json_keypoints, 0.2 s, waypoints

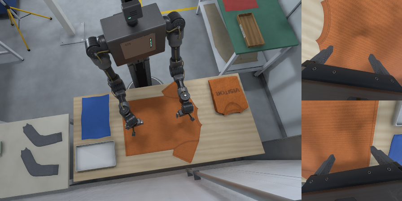R 496 -202 186, 0 0 -100, 0 -100 0, 110. L 525 210 121, 0 0 -100, 1 -100 0, 110. Base. Camera 807 -106 1590, -32 6 -95, 32 95 -5
{"right": {"points": [495.6, -201.7, 306.3, 495.6, -136.8, 186.3, 495.6, -266.8, 186.3]}, "left": {"points": [525.0, 209.9, 240.7, 525.5, 144.9, 120.7, 524.3, 274.9, 120.7]}, "base": [0.0, 0.0, 0.000]}

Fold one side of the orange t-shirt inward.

{"right": {"points": [486.6, -202.9, 305.2, 487.2, -139.9, 185.1, 486.1, -265.9, 185.2]}, "left": {"points": [515.9, 210.8, 242.0, 519.1, 148.4, 122.0, 512.5, 273.2, 122.0]}}
